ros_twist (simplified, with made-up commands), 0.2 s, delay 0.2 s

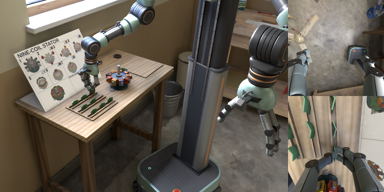R 399 -325 57, 1 -7 -100, 28 -96 7, 0, tips 0 -6 145, 12 6 146, -12 6 146. L 465 547 375, 0 0 -100, 0 -100 0, 126, tips 0 75 145, 12 -74 147, -12 -74 147. Base. Camera 1031 795 835, -56 -63 -54, -76 65 4

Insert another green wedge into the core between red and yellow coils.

right_twist: {linear: {x: -0.220, y: -0.075, z: 0.140}, angular: {x: -0.01, y: 0.00, z: -0.70}}
right_gripper: {position: 0.000}
right_thumb: {thumb_x: 0.000, thumb_y: 0.000, thumb_z: 0.000}
right_index: {index_x: 0.000, index_y: 0.000, index_z: 0.000}
right_middle: {middle_x: 0.000, middle_y: 0.000, middle_z: 0.000}
left_twist: {linear: {x: 0.000, y: 0.000, z: 0.000}, angular: {x: 0.00, y: 0.00, z: 0.00}}
left_gripper: {position: 0.126}
left_thumb: {thumb_x: 0.000, thumb_y: 0.000, thumb_z: 0.000}
left_index: {index_x: 0.000, index_y: 0.000, index_z: 0.000}
left_middle: {middle_x: 0.000, middle_y: 0.000, middle_z: 0.000}
cmd_vel: {linear: {x: 0.000, y: 0.000}, angular: {z: 0.00}}
